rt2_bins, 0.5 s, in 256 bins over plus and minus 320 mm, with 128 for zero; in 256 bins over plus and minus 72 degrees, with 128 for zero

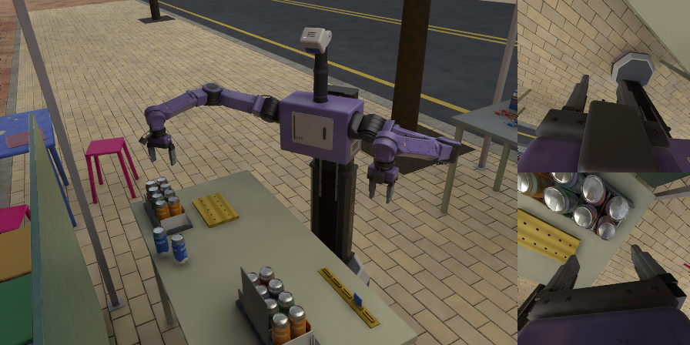R 519 -533 226, 0 0 -100, 19 -98 0, 94. L 351 391 226, 0 0 -100, -6 -100 0, 53. Base. Camera 1603 759 1057, -71 -51 -49, -55 83 -6

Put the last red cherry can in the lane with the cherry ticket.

0 82 140 128 128 128 123 0 128 128 128 128 128 128 112 128 128 128
